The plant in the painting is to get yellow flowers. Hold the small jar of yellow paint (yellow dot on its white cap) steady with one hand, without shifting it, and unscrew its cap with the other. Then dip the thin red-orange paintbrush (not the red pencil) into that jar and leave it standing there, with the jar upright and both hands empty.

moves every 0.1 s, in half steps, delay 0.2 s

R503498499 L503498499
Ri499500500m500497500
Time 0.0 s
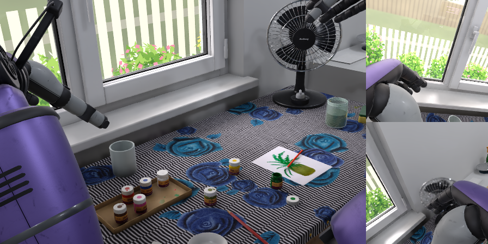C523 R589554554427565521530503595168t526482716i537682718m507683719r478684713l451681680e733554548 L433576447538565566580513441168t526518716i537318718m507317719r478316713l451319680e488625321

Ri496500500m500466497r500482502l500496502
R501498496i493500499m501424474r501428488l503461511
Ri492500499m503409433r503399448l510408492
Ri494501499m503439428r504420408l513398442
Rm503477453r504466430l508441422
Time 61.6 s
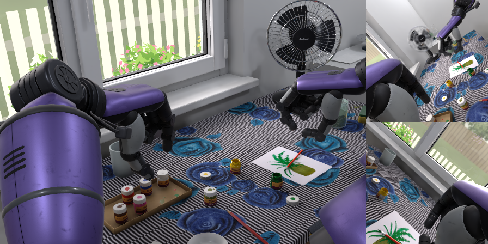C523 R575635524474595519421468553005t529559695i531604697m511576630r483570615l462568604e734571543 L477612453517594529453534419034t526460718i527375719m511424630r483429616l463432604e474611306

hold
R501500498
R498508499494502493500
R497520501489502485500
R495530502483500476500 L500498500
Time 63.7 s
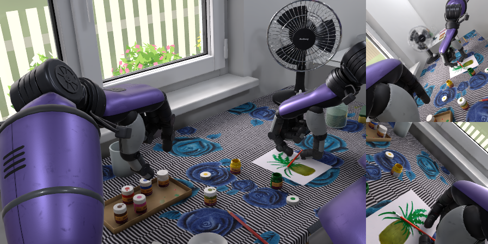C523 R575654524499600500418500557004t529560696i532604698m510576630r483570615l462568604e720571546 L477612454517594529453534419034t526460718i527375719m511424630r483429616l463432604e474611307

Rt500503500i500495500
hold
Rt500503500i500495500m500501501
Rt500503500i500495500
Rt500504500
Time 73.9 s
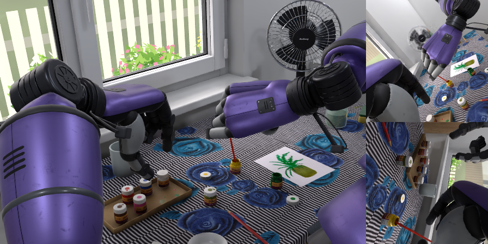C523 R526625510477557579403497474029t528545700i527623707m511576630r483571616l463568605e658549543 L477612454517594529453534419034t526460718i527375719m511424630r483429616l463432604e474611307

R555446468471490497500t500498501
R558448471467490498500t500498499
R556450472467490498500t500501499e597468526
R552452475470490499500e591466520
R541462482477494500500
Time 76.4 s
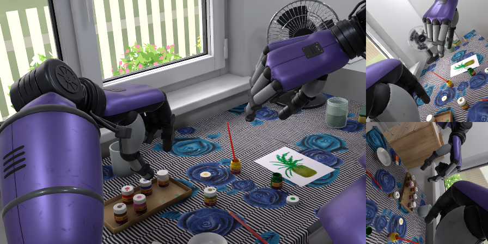C523 R546606493468583546408485463046t526532718i526631719m511576630r483571616l463568605e691535552 L477612454517594529453534419034t526460718i527375719m511424630r483429616l463432604e474611307

done
